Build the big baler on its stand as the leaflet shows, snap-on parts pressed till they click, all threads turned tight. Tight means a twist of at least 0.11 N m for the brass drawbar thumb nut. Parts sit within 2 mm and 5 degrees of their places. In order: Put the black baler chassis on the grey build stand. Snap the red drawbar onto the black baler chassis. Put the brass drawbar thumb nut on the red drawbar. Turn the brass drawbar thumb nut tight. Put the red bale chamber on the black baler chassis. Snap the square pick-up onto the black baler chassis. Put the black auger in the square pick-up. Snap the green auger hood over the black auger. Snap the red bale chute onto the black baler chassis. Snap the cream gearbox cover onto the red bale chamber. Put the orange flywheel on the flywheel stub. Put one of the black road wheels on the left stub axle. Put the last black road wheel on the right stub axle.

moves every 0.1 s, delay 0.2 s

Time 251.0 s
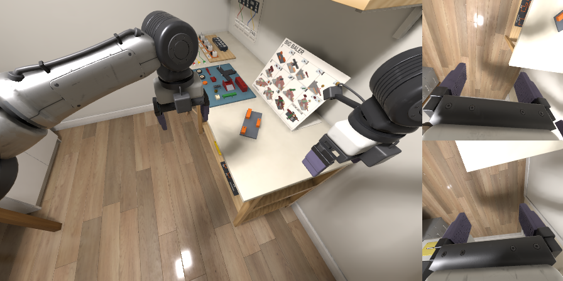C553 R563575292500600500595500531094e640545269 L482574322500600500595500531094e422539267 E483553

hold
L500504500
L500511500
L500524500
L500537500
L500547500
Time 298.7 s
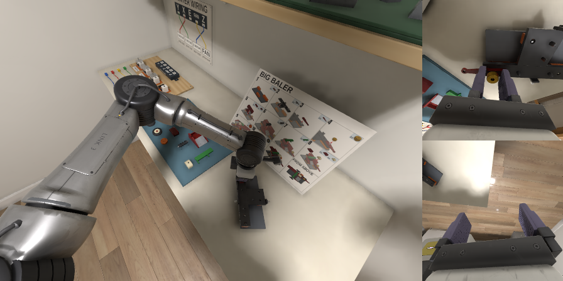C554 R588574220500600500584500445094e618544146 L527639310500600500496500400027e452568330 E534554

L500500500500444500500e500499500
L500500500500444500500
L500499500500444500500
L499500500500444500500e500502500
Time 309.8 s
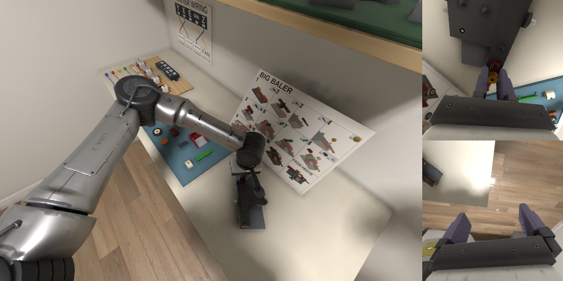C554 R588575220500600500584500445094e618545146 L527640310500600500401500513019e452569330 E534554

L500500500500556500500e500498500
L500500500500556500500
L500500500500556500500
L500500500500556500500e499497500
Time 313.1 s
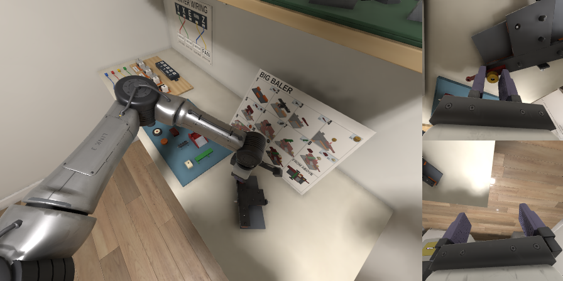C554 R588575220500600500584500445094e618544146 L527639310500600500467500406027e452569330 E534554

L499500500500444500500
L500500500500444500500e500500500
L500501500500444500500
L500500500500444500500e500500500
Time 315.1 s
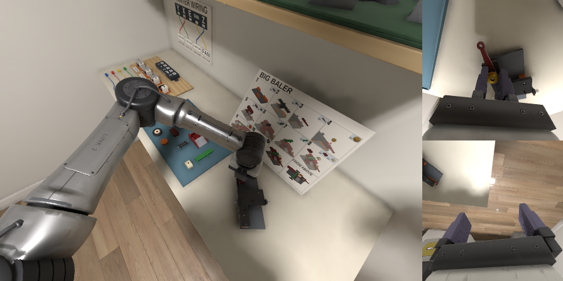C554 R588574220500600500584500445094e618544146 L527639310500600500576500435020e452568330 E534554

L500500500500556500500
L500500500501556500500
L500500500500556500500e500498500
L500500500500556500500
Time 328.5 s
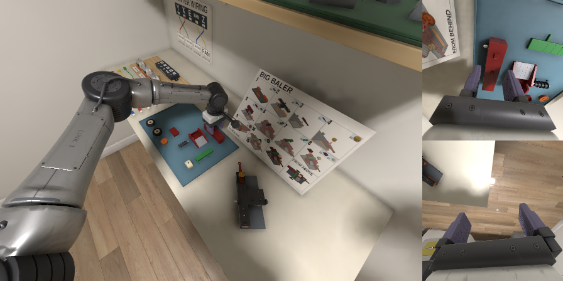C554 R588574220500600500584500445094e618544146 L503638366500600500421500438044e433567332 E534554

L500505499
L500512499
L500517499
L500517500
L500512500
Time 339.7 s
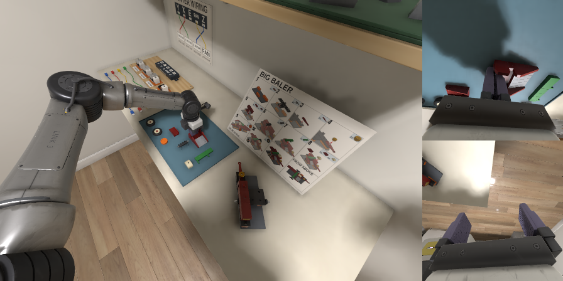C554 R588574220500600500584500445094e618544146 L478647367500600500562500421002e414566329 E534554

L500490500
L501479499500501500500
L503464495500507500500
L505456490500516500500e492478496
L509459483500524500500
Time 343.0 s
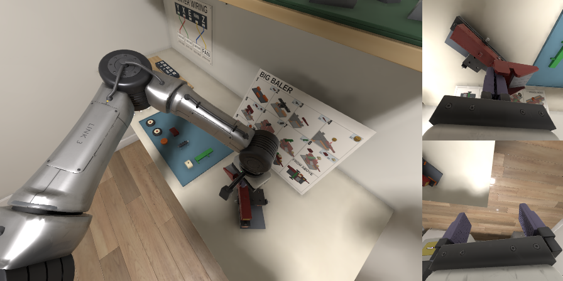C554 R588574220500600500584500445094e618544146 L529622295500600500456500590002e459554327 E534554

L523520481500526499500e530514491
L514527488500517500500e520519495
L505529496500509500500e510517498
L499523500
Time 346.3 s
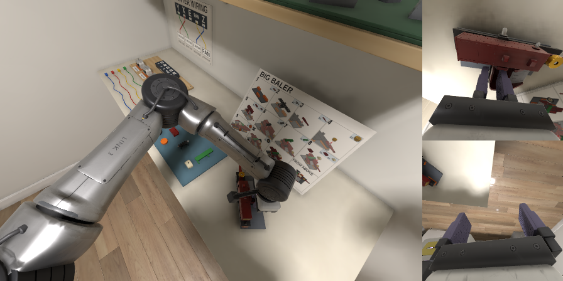C554 R588574220500600500584500445094e618544146 L538634286500600501501499600027e470562324 E534554

L460485538499491500500e448486514
L456491541499489500500e444492512
L455496541500487500500e441498510
L455498541500487501500e443499506
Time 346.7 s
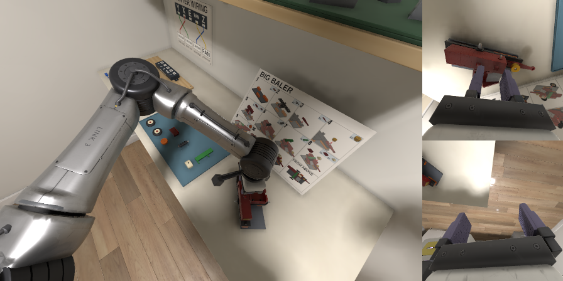C554 R588574220500600501584501445094e618544146 L523627300501600500490500599033e450557329 E534554

L455500542500487501500e445500502
L455500542500487500500e445503499
L454500542500486500500e446504496
L455501542500486501500e451503493
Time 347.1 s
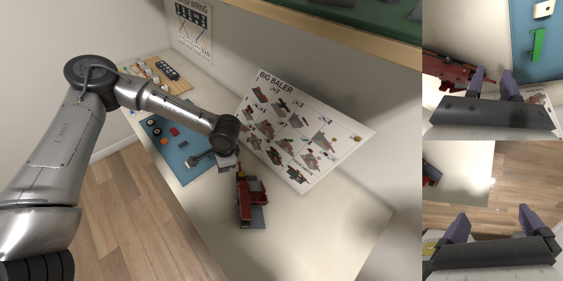C554 R588575220500600501584501445094e618544146 L504626318501600500471500596033e426557330 E534554

L455501542500487501500e456505491
L455502541500487501500e457505489
L456504541501487500500e460506488
L457507540501487500500e467509489
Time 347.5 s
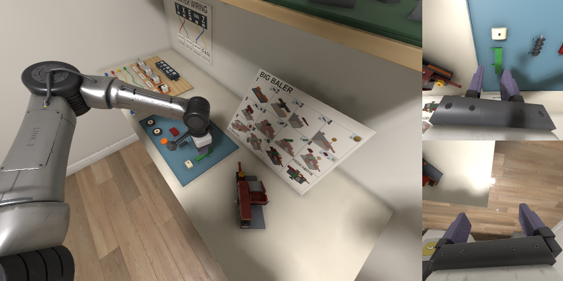C554 R588574220500600501584501445094e618544146 L484627335500600499452501588033e406559326 E534554

L464513534500489500500e477509492
L473520526500493500500e486509495
L485525514501496500500e496510499
L495526504
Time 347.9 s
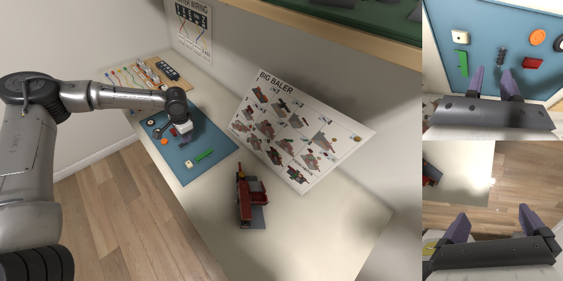C554 R588575220500600501584500445094e618544146 L469632350501600500439501579033e395563323 E534554

L500521500
L501513500
L500505500500500500500
hold
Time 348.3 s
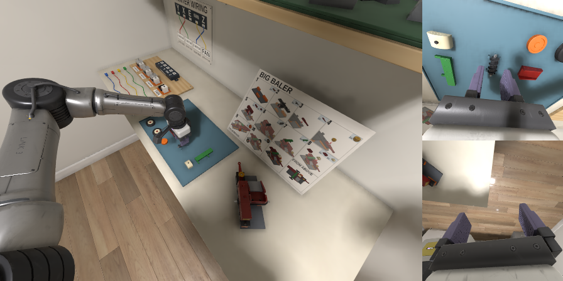C554 R588575220500600500584500445094e618544146 L467641351500600500438500578033e396566323 E534554

hold
hold
L500504500
L500509500
L500513500500501501500
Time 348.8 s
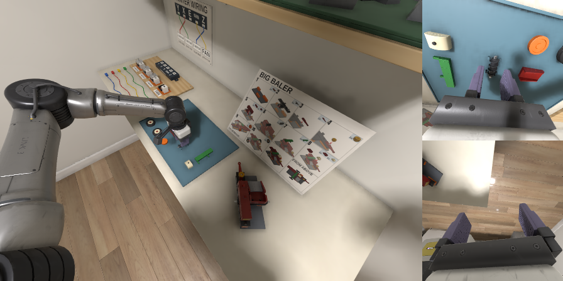C554 R588575220500600500584500445094e618544146 L467642351500600500438500578033e396567323 E534554

L500514500
L500511499
L500506499
hold
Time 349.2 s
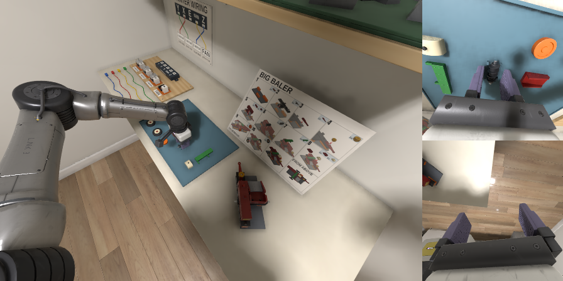C554 R588575220500600500584500445094e618544146 L467647351499600500439500579033e397569324 E534554

L500501500
L500500500500500500466
hold
hold
hold
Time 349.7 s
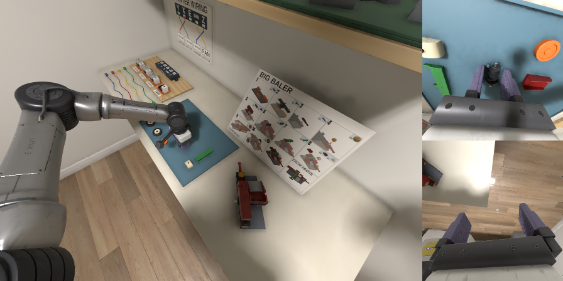C554 R588575220500600500584500445094e618544146 L467648351499600500439500579032e397569324 E534554

hold
hold
hold
hold
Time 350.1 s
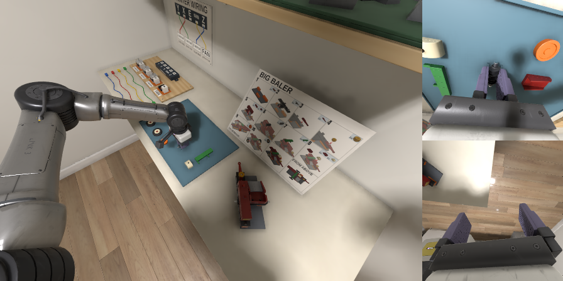C554 R588575220500600500584500445094e618544146 L467648351499600500439500579018e397569324 E534554

L500491500
L501479499
L506466496500502500500e497485498
L514458489500504500500e500482499
L526460479500507500500e511482503
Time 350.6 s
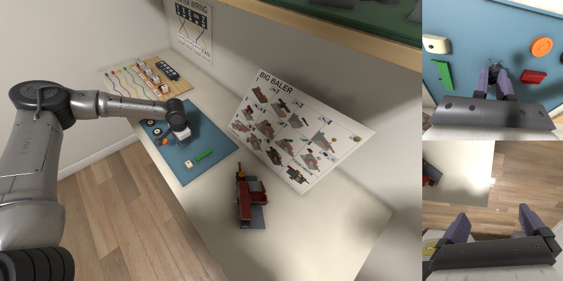C554 R588575220500600500584500445094e618544146 L468640350500600500439500579018e396566323 E534554

L537469469499511500500e522483507
L544479464499513500500
L547486462500513500500
L547492461500513500500
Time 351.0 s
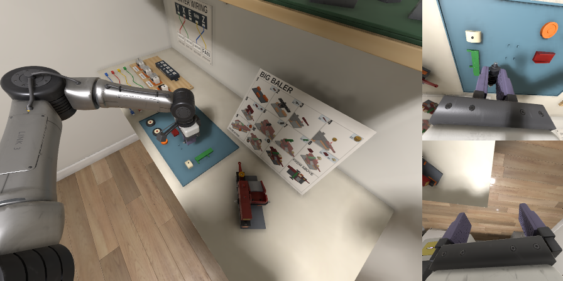C554 R588574220500600500584500445094e618544146 L482625339500600500451500587018e404558326 E534554

L548496460499513500500e549492509
L548499460499513500500e551493507
L548499460500514500500e554495504
L547501460500514500500e555498501
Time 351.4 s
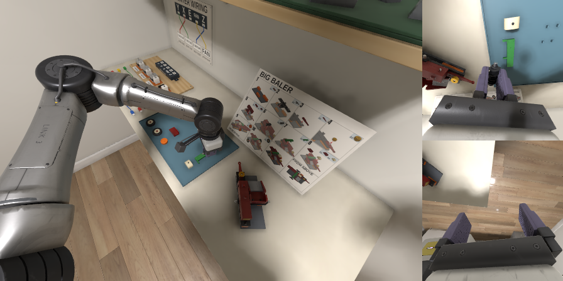C554 R588574220500600500584500445094e618544146 L503623322499600500469500595018e425556330 E534554

L547501460500513500500e557497497
L548501461499513500500
L547502462499512500500
L542504465500510499500
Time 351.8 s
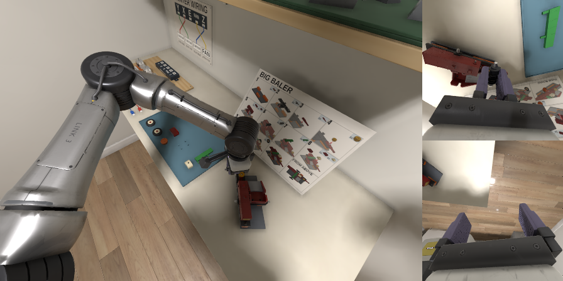C554 R588574220500600500584500445094e618544146 L523624305499600500489500599018e449555329 E534554

L536507470500508499500e543505488
L523514480e530508491
L511519491500502500500e517510495
L503518498
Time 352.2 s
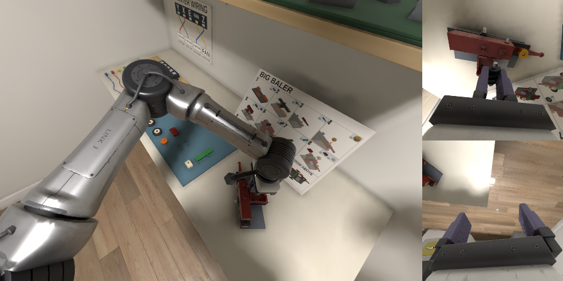C554 R588574220500600500584500445094e618544146 L538627293499600500500500600018e467558325 E534554

L500512500
L500506500
hold
hold
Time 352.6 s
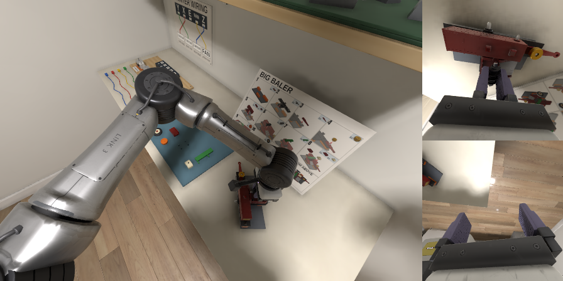C554 R588574220500600500584500445094e618544146 L539632292499600500501500600018e469561324 E534554

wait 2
L500501500
L500504500
L500506500
L500507500
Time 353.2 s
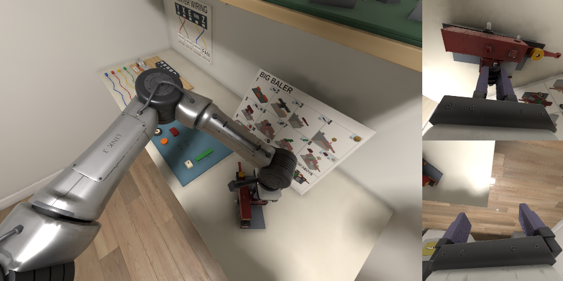C554 R588574220500600500584500445094e618544146 L539633292499600500501500600018e469561324 E534554

L500508501
L500509501
L500508500
hold
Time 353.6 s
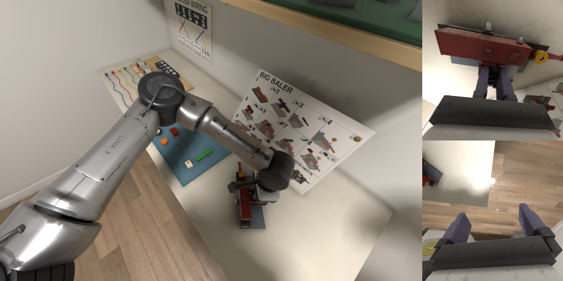C554 R588574220500600500584500445094e618544146 L539636292499600500501500600018e469563325 E534554

L499503500
L499503500500500500500
hold
L499503500500500500511
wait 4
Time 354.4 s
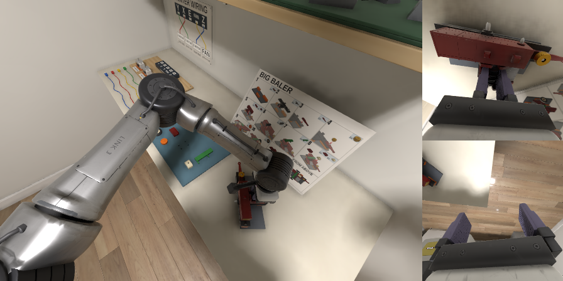C554 R588575220500600500584500445094e618544146 L539637292500600500501500600018e469564325 E534554

hold
hold
hold
L500496500
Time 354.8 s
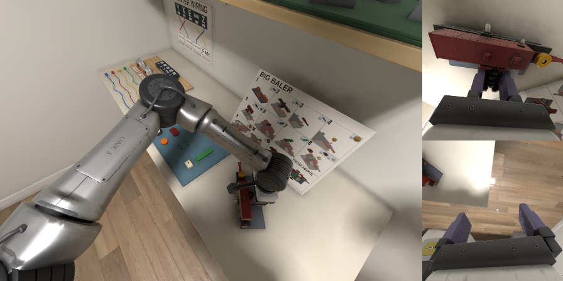C554 R588574220500600500584500445094e618544146 L539638292499600500501500600029e469564325 E534554

L500492500500500500505
L500485500
L498479502500499500500
L488476515500496500500e481482505
L477477530500493500500
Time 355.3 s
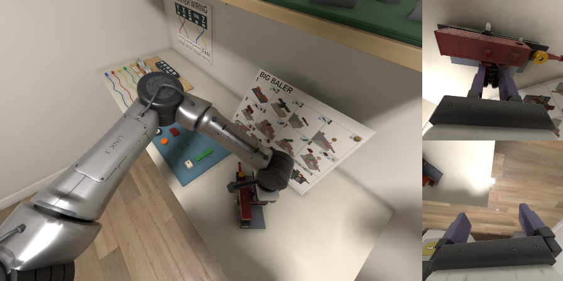C554 R588574220500600500584500445094e618544146 L539634292500600500501500600032e468561325 E534554

L467484542500488500500
L463491546500484500500
L463497548500482500500e452497508
L463499548500482500500e455498505
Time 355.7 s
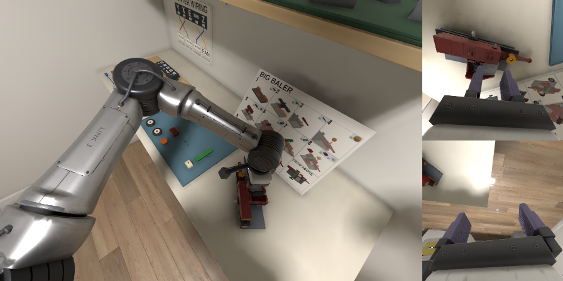C554 R588574220500600501584501445094e618544146 L528625305500600500487500599034e450557329 E534554

L462501548500482500500e456501503
L462503547500482500500e460502501
L463507547500483501500
L466511544500483500500
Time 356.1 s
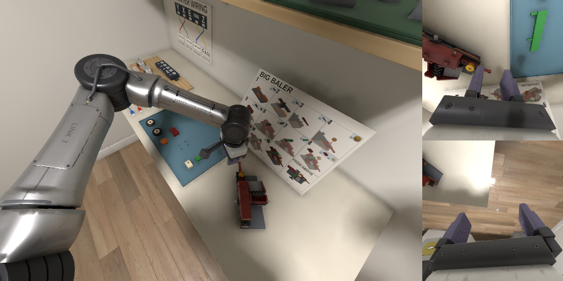C554 R588574220500600501584501445094e618544146 L514625323500600500465500594034e436556331 E534554

L473521533500486500500
L483530521501489500500
L493532510501493500500
L499528503
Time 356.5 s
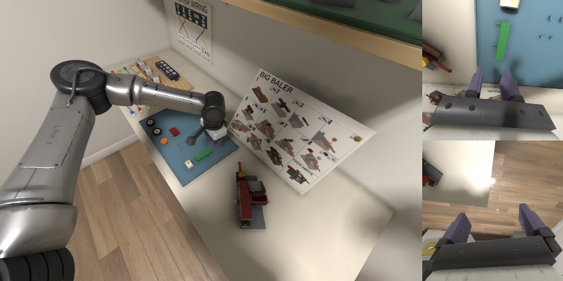C554 R588574220500600501584501445094e618544146 L499632342500600499442501581034e422562330 E534554

L500520500e505506501
L500512499e505503501
L500504500500500500500
hold
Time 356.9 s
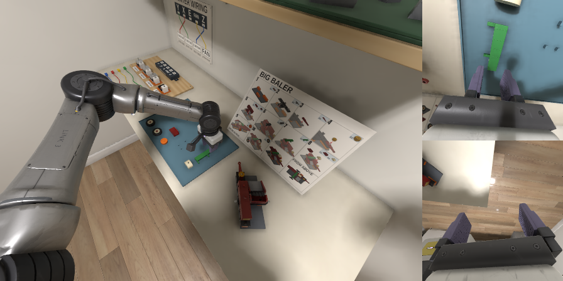C554 R588574220500600500584500445094e618544146 L498642343500600500438500579034e423566331 E534554

L500501500
hold
L500501500
L500505500
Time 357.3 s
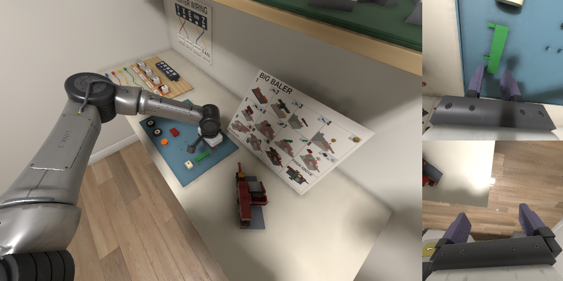C554 R588575220500600500584500445094e618545146 L498644343500600500438500579034e423567331 E534554

L499509500
L500512500
L500513500
L500511499
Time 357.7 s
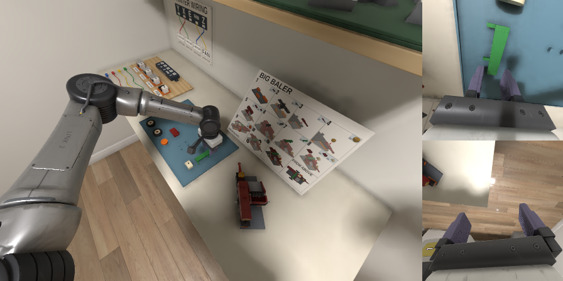C554 R588575220500600500584500445094e618545146 L498646343500600500438500579034e423569331 E534554

L500506499
L500502500
hold
L500500500500500500466
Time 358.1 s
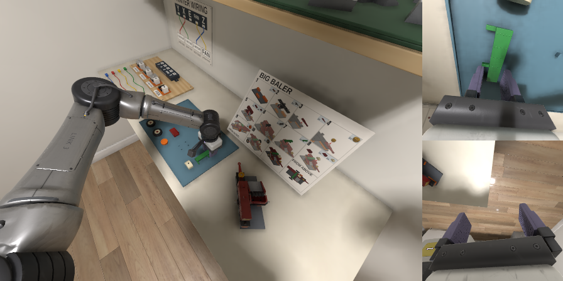C554 R588575220500600500584500445094e618545146 L498650343500600500438500579034e424571331 E534554

hold
hold
hold
hold
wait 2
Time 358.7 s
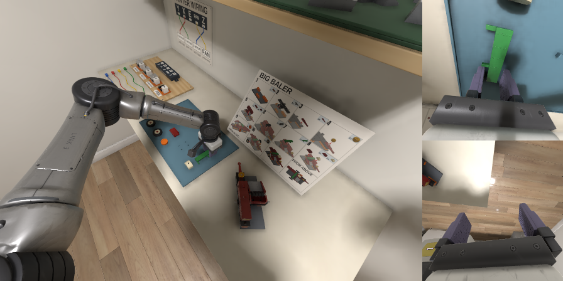C554 R588575220500600500584500445094e618545146 L498650343500600500438500579027e424571331 E534554

hold
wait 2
L500491500
L500480500500499500500
L502467497500492500500e497482499
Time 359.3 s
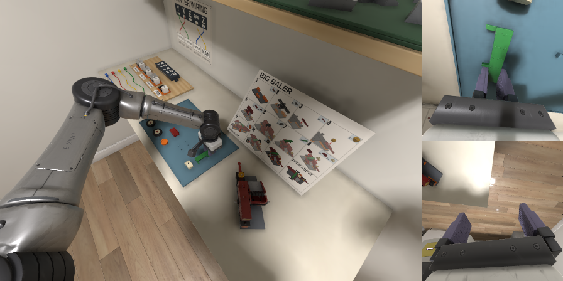C554 R588575220500600500584500445094e618545146 L498650343500600500438500579019e424570331 E534554

L504461493500483501500e496477498
L506464489500475501500e499479498
L507472485500471500500
L510479481500469500500
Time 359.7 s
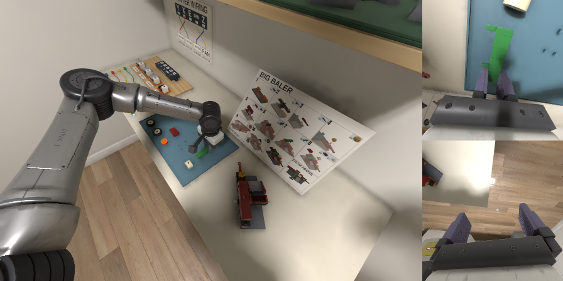C554 R588574220500600500584500445094e618544146 L499635341500600500426500567019e422561330 E534554

L511483479499468500500
L512486478500468500500
L512489476500469500500e512490500
L513492475500469500500e515488499
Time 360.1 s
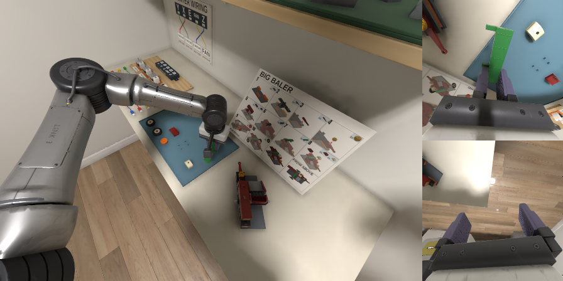C554 R588574220500600500584500445094e618544146 L502627334500600500405500533019e424558330 E534554

L514494475499468500500
L513496474499468501500
L513496474500469500500
L513498474500469500500
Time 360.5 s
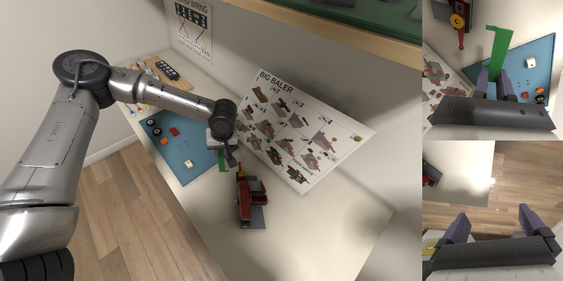C554 R588574220500600500584500445094e618544146 L508623324500600500401500487019e430553330 E534554

L513499474500468500500e521493498
L514500474500468500500e521493498
L514500474500468500500e523494497
L513500474500468500500e521495497
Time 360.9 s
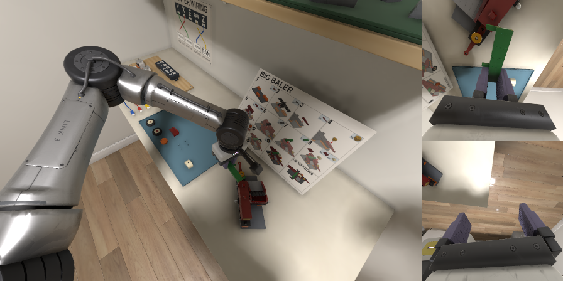C554 R588574220500600500584500445094e618544146 L514622312499600500421500439019e440551329 E534554

L513500474500468500500e523495496
L513501474500469500500e524495495
L514502474500469500500
L514503473500471500500
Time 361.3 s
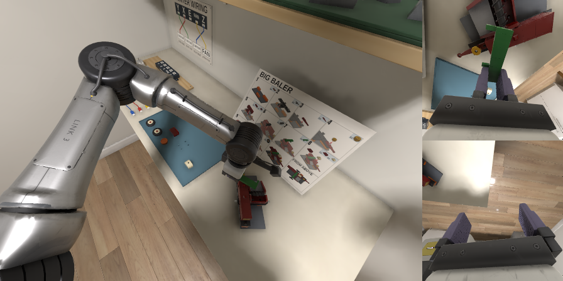C554 R588575220500600500584500445094e618544146 L520623301499600500457500410019e450549328 E534554

L513505474500476500500
L509512482500483500500
L505519490500490500500
L502518496
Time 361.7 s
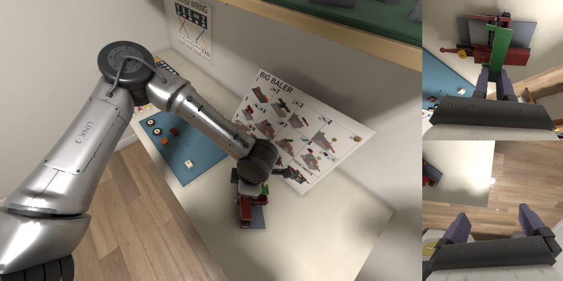C554 R588574220500600500584500445094e618544146 L526624290499600501494500400019e460549326 E534554

L500512499
L500506500
Le500499500
hold
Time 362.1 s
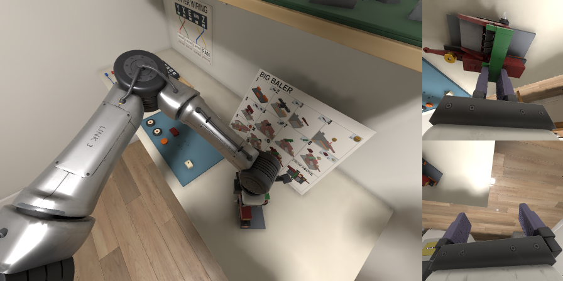C554 R588574220500600500584500445094e618544146 L527631288499600500499500400019e462553326 E534554

hold
L500500501
L501501501499499500500
L501504501
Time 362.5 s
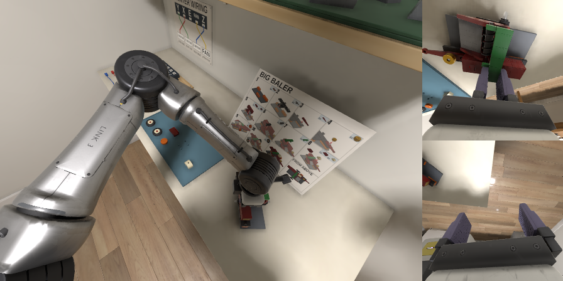C554 R588574220500600500584500445094e618544146 L527631288499600500499500400019e462552326 E534554

L500506500
L500508500
L500509500
L500509500
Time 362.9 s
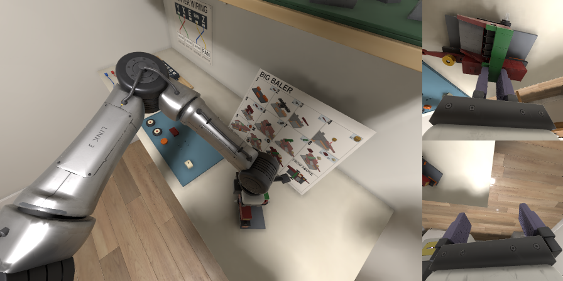C554 R588574220500600500584500445094e618544146 L527633288499600499500499400019e462554326 E534554

L500511500
L500511500
L500511500500500500500
hold
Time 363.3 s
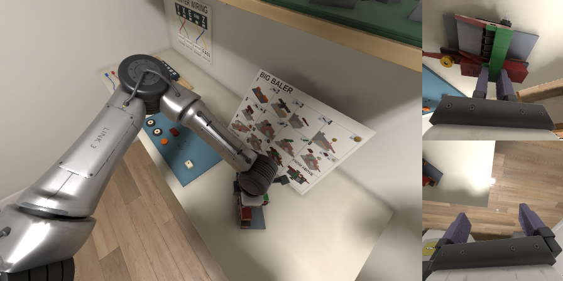C554 R588575220500600501584500445094e618544146 L527634288499600500500500400019e463554326 E534554

hold
L500507500
L500503500
L500500500
L500498500
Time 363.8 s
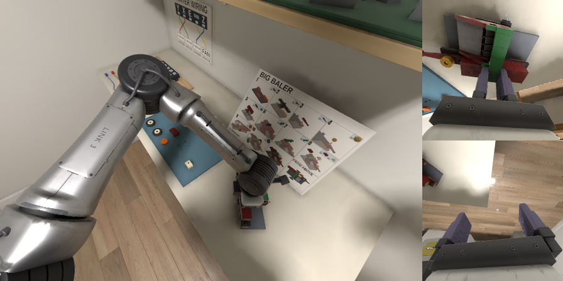C554 R588575220500600500584500445094e618544146 L527634288500600500500500400019e462554326 E534554

L500497500
hold
hold
hold
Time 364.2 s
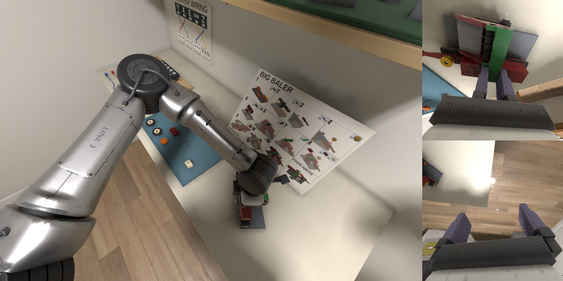C554 R588574220500600500584500445094e618544146 L527633288499600500500500400019e462554326 E534554

L500502500e502498499
L500504500500500500510
hold
hold
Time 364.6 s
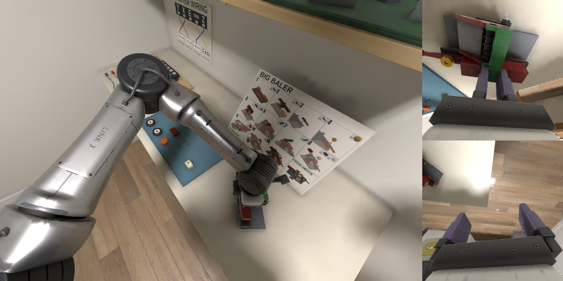C554 R588574220500600500584500445094e618544146 L527634288499600500500500400019e463554326 E534554

hold
L500501500
hold
hold
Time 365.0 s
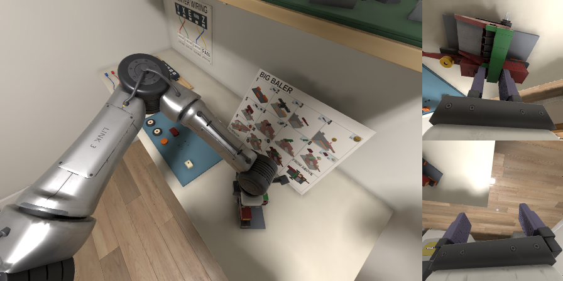C554 R588574220500600500584500445094e618544146 L527634288499600500500500400029e463554326 E534554

hold
L500497500
L500492500500500500513
L500485500
L498479503
L486477516500502500500
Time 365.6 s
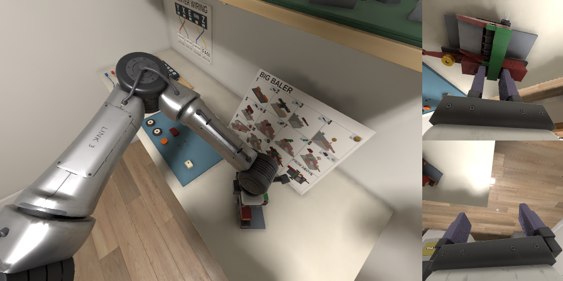C554 R588574220500600500584500445094e618544146 L527631288500600500500500400029e462552326 E534554

L473478531500505500500e458488507
L463485542500509500500e446492508
L459492546500513500500e441499507
L458496547500515500500e442504504
